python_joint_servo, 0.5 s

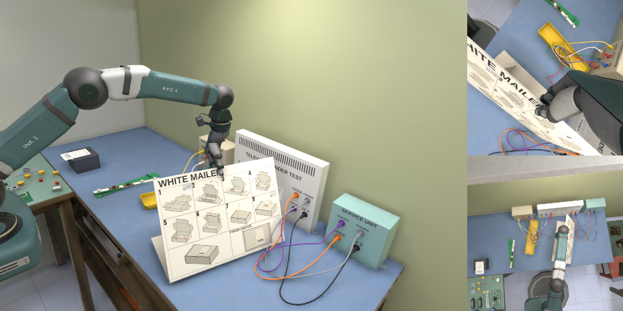R joints 14 44 60 77 -91, 635 -175 263, -13 -59 -80, 16 78 -60, 0, tips 15 38 124, 21 50 125, 4 51 125. Torso joints 623. Base. Camera 87 -795 720, 63 65 -43, 73 -68 5
arm.servo_j([0.238, 0.763, 1.047, 1.337, -1.597])
arm.gripper.move(0.000)
arm.move_thumb(0.015, 0.038, 0.124)
arm.move_index(0.021, 0.050, 0.125)
arm.move_middle(0.004, 0.051, 0.125)
torso.move(0.623)
base.move(0.000, 0.000, 0.000)

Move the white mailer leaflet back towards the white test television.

arm.servo_j([0.224, 0.771, 1.066, 1.300, -1.573])
arm.move_thumb(0.017, 0.066, 0.111)
arm.move_index(0.019, 0.032, 0.117)
arm.move_middle(0.004, 0.043, 0.122)
